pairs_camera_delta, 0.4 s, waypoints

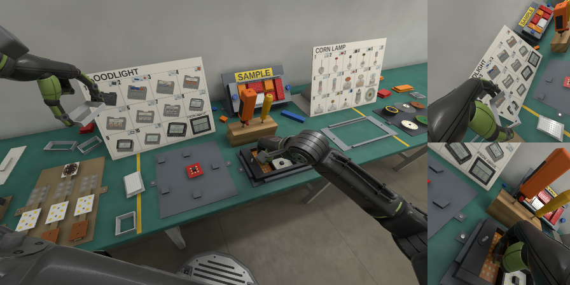R 174 63 589, 0 64 76, -28 -74 62, 0, tips 15 36 124, 16 59 125, 7 45 63, -10 43 56, -22 42 51. L -307 -78 383, 0 67 74, -21 72 -66, 74, tips 16 -3 125, 24 -93 126, 6 -92 125, -10 -43 56, -22 -42 51. Base. Head 12 48. Camera 506, 0 -67 -74

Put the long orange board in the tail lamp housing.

R: position x=-1 y=-11 z=-13 rotation rx=-0.3 ry=-0.1 rz=+0.2 grip=+7 thumb thumb_x=+0 thumb_y=-6 thumb_z=+0 index index_x=-1 index_y=+5 index_z=+0 middle middle_x=+0 middle_y=+0 middle_z=+0 ring ring_x=+0 ring_y=-1 ring_z=+0 little little_x=+1 little_y=-2 little_z=+2 | L: position x=+0 y=+0 z=+0 rotation rx=-0.4 ry=+0.1 rz=-0.1 grip=-14 thumb thumb_x=-1 thumb_y=-10 thumb_z=+1 index index_x=+0 index_y=+2 index_z=+0 middle middle_x=+0 middle_y=+8 middle_z=+0 ring ring_x=+0 ring_y=+1 ring_z=+0 little little_x=+1 little_y=+1 little_z=+1 | base forward=+0 left=+0 turn_left=+0.0
